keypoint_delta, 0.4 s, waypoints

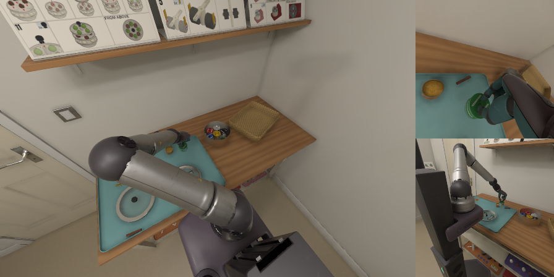R -162 706 543, 0 100 0, 22 0 98, 2, tips 15 35 124, 16 59 125, 7 45 63, -10 43 56, -22 41 51. Base. Camera 1706, 0 77 64, 100 0 0

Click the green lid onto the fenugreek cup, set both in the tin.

R666488584501500506500500497t501510497i502490497m500500500r500500500l501500500
